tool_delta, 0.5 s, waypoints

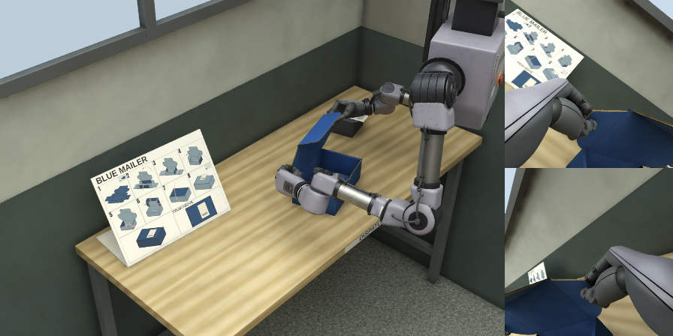R 278 1265 2090, -66 28 -70, -74 -9 67, 0, tips 15 38 124, 21 51 125, 5 51 125, -11 51 122, -28 49 110. L 116 1267 1781, 19 28 94, 97 10 -22, 0, tips 15 -39 124, 21 -52 124, 5 -51 126, -11 -52 122, -28 -48 110. Base. Camera 1451, -1 58 82, 100 1 0

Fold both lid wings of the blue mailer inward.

R502470504475498508500t503519493i499490496m500494497r500497498l500501500 L502530504525497493500t502483494i499507497m500507496r500503499l500500500
